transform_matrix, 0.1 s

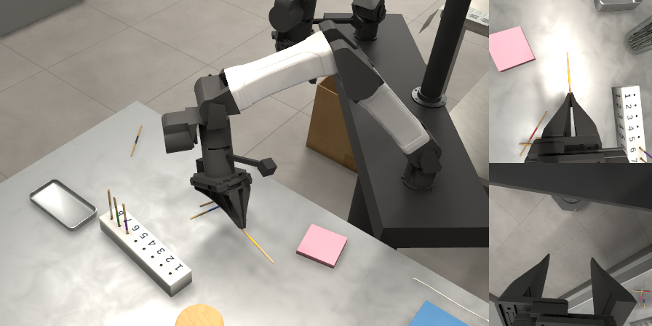R 270 27 106, 4 0 -100, -5 100 0, 75. L 448 467 64, -11 42 -90, 73 65 21, 3. Camera 499 1192 885, -5 -73 -68, -100 4 4
right matrix: -0.998 -0.049 0.039 0.270 -0.049 0.999 0.000 0.027 -0.039 -0.002 -0.999 0.106; gripper: 0.075
left matrix: -0.678 0.726 -0.112 0.448 0.632 0.654 0.416 0.467 0.375 0.211 -0.903 0.064; gripper: 0.003

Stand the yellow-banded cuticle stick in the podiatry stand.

left matrix: -0.836 0.547 0.035 0.473 0.518 0.768 0.377 0.467 0.179 0.333 -0.926 0.081; gripper: 0.000
